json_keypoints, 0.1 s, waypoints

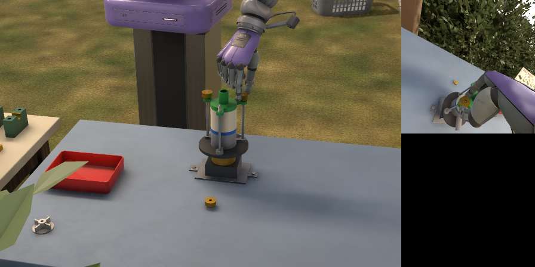R 535 442 1002, -1 1 -100, 97 -25 -1, 6, tips 15 29 122, 16 66 122, 6 34 83, -9 30 75, -18 31 67. Base. Camera 1735 777 1561, -83 -30 -47, -33 94 -2
{"arm": {"points": [536.7, 440.3, 1121.7, 522.6, 445.1, 1001.9, 548.2, 438.5, 1001.5], "thumb": [14.8, 28.8, 121.7], "index": [15.5, 66.2, 122.3], "middle": [6.4, 34.2, 83.0], "ring": [-8.6, 30.3, 75.4], "little": [-17.8, 31.4, 66.8]}, "base": [0.0, 0.0, 0.000]}

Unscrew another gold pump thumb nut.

{"arm": {"points": [534.9, 442.2, 1121.9, 523.8, 449.5, 1001.9, 546.3, 434.5, 1001.9], "thumb": [14.8, 27.8, 121.7], "index": [14.5, 67.2, 122.3], "middle": [6.1, 36.0, 87.3], "ring": [-9.0, 31.7, 78.4], "little": [-18.0, 32.4, 70.9]}, "base": [0.1, -0.1, 0.000]}
